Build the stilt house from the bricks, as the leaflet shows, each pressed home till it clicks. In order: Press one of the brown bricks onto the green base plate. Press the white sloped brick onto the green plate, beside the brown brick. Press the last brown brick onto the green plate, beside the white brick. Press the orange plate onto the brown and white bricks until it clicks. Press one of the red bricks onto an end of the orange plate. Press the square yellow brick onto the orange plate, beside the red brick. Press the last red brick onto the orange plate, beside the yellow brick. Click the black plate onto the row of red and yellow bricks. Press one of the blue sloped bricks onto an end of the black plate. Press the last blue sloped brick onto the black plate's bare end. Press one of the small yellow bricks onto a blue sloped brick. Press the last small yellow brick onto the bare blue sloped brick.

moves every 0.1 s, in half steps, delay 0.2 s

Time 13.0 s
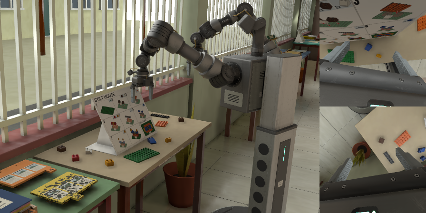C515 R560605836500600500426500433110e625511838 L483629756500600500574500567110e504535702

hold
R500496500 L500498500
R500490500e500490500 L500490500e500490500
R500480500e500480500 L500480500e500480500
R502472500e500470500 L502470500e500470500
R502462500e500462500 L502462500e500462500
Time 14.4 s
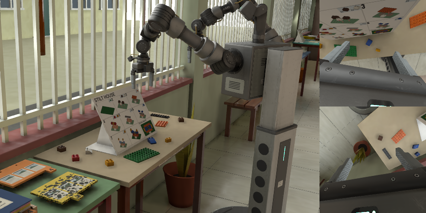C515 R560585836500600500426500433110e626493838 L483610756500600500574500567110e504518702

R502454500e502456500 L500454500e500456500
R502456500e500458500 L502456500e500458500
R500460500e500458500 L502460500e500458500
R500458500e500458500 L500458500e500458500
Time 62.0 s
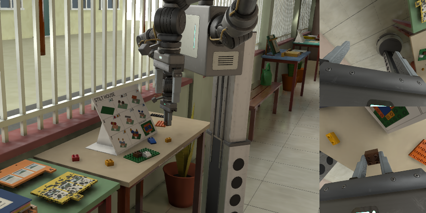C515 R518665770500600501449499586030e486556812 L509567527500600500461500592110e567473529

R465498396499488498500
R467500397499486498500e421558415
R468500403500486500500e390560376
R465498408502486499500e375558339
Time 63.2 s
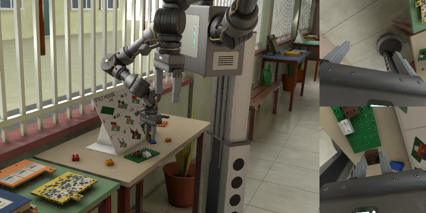C515 R495665706500600500427500568030e445581742 L509568526500600500461500592110e567473529

R494520481
R499514492500498500500
R502508499
hold
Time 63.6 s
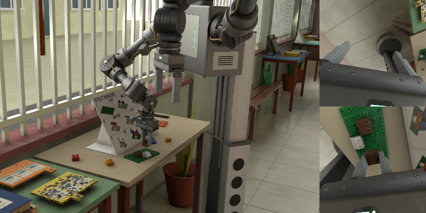C515 R492670696500600500423500564030e445582734 L509568527500600500461500592110e567473529

R500500500
hold
hold
R501514502
R501526502
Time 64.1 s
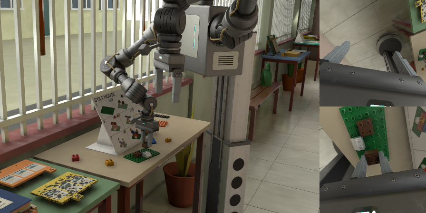C515 R492670696500600500423500564030e446582734 L509568527500600500461500592110e567473529

R500528500
R501522497
R501514497
R500508500
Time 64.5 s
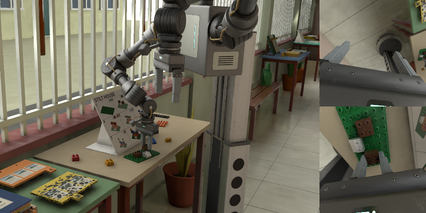C515 R492674696500600500423500564030e447584736 L509568527500600500461500592110e567473529

R500506500
R500506500
R500508500
R500512500
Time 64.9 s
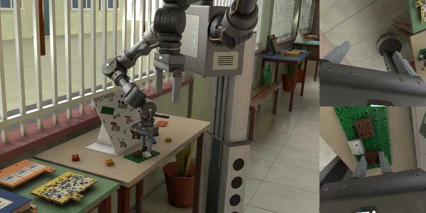C515 R492677696500600500423500564030e448585736 L509568527500600500461500592110e567473529

R500518500
R500520500
R500520500
R500518500
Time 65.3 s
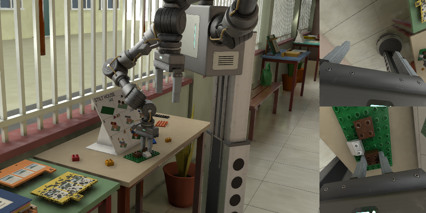C515 R492678696500600500423500564030e449586737 L509567527500600500461500592110e566473529

R500512500
R501504502
R501502502
hold
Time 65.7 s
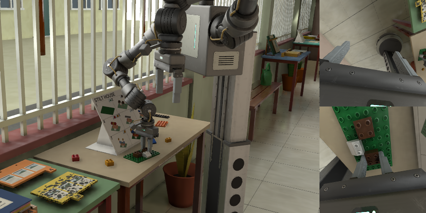C515 R492678696500600500423500564030e449586737 L509568527500600500461500592110e566474529

hold
R500502500500500500516
hold
hold
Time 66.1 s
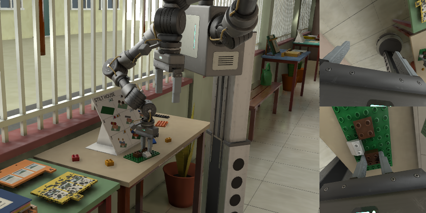C515 R492678696500600500423500564030e449586737 L509567527500600500461500592110e567473529

hold
hold
R501500502
hold
hold
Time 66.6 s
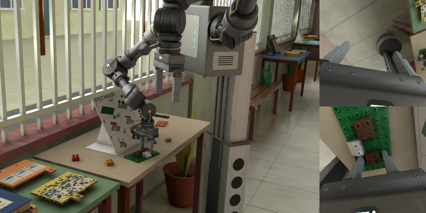C515 R492678696500600500423500564046e449586737 L509567527500600500461500592110e567473529

hold
R500474500
R503450507500498500540
R512442536500494500500
R525448572500490500500
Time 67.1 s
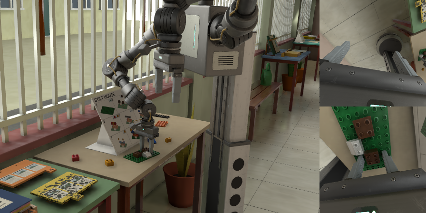C515 R492676696500600500423500564046e448585737 L509567527500600500461500592110e567473529

R533464599500488500500
R535478609500488500500e515486597
R538488610500488500500e530484628
R537492604500488500500e555476663
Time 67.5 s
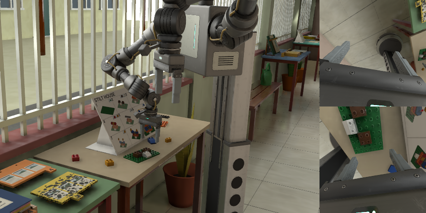C515 R498665711500600500418500558086e447581751 L509568526500600500461500592110e567473529

R535494594500490500500
R532494584500490500500
R530494579500490500500
R528492581498490501500
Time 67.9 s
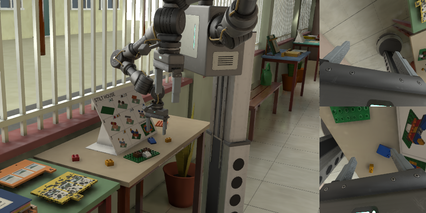C515 R504664730500600500415500552086e457577776 L509568527500600500461500592110e567473529

R527490584498490501500
R529490594498488501500
R535490598498488501500
R535488609498488501500
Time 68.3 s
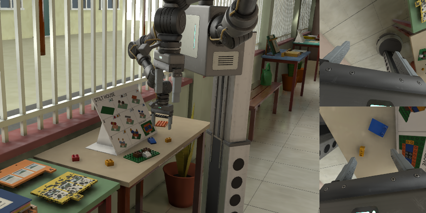C515 R511662748501600501411500546086e476565803 L509567527500600500461500592110e567474529

R531490608498486501500
R519494611498486501500
R506500612498488501500
R492506615500488500500
